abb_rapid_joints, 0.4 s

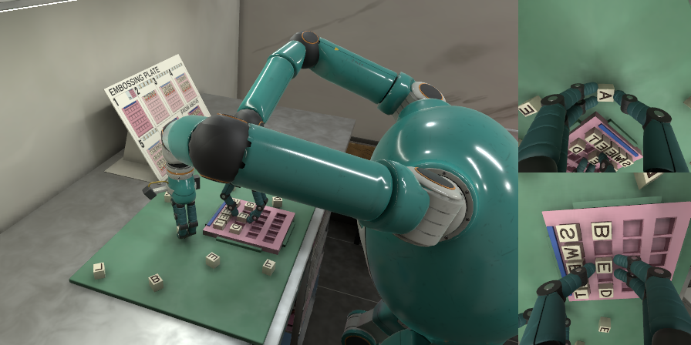R joints 132 31 -102 96 112 -66 -95, 427 57 46, -1 0 -100, -100 0 1, 25, tips 0 -22 145, 12 21 147, -12 21 147. L joints 126 56 -110 92 -70 66 10, 541 158 39, 1 1 -100, 72 -70 0, 21, tips 0 21 145, 12 -17 146, -12 -17 147. Torso joints 420. Base. Camera 160 813 635, 25 -82 -51, -94 -33 6
T_ROB_R: MoveAbsJ [131.7,30.5,-101.7,95.9,111.6,-65.7,-95.1], vmax, fine, tool0;
T_ROB_R: g_MoveTo 25.4;
T_ROB_R: Set_thumb [0.0,-21.8,145.4];
T_ROB_R: Set_index [11.5,20.5,146.7];
T_ROB_R: Set_middle [-11.5,21.0,146.7];
T_ROB_L: MoveAbsJ [126.1,56.2,-110.0,92.3,-69.5,66.2,9.7], vmax, fine, tool0;
T_ROB_L: g_MoveTo 20.6;
T_ROB_L: Set_thumb [0.0,20.8,145.5];
T_ROB_L: Set_index [11.5,-17.3,146.5];
T_ROB_L: Set_middle [-11.5,-16.6,146.7];
Set_torso [419.9];
Set_base [0.0,0.0,0.0];

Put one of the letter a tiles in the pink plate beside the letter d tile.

T_ROB_R: MoveAbsJ [132.4,31.2,-100.7,96.0,112.4,-66.9,-95.3], vmax, fine, tool0;
T_ROB_R: g_MoveTo 26.9;
T_ROB_R: Set_thumb [0.0,-22.7,145.4];
T_ROB_R: Set_index [11.5,20.5,146.6];
T_ROB_R: Set_middle [-11.5,21.6,146.7];
T_ROB_L: MoveAbsJ [127.1,56.8,-109.5,92.4,-68.8,67.5,9.4], vmax, fine, tool0;
T_ROB_L: g_MoveTo 4.7;
T_ROB_L: Set_thumb [0.0,9.4,141.8];
T_ROB_L: Set_index [11.5,-10.4,143.5];
T_ROB_L: Set_middle [-11.5,-9.3,144.2];
Set_base [0.1,0.0,0.0];
